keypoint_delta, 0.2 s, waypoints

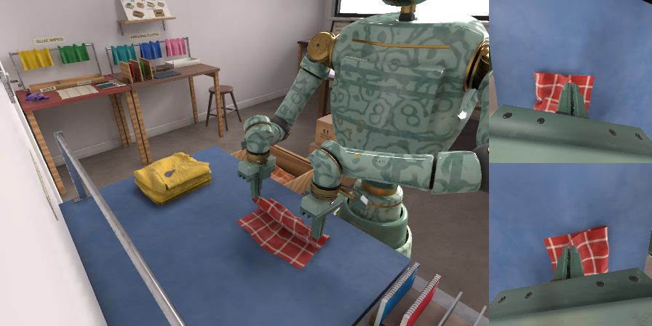R 13 537 738, -6 100 -3, 77 7 64, 2. L 165 536 560, -6 100 -4, -76 -7 -65, 2. Base. Camera 1376, -2 50 87, 100 4 0

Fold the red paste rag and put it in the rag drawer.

R513483511499499498492499492 L514484511499499498492499493 B500500500
